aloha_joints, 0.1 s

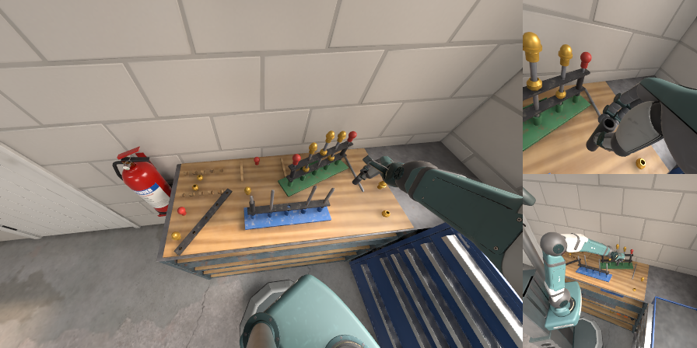R joints -32 6 121 10 30, 483 302 264, -3 34 -94, 99 14 2, 12, tips 16 34 124, 24 61 125, 6 60 126. Torso joints 651. Base. Head 53 54. Camera -16 232 763, 35 47 -81, 80 -60 0
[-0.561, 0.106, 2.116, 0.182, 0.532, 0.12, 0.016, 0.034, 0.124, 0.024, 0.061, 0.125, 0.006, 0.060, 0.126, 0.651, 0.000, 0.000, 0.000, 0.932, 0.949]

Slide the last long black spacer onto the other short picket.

[-0.651, 0.001, 2.171, 0.235, 0.542, 0.00, 0.017, 0.049, 0.119, 0.023, 0.055, 0.123, 0.006, 0.052, 0.121, 0.651, 0.000, 0.000, 0.000, 0.931, 0.949]
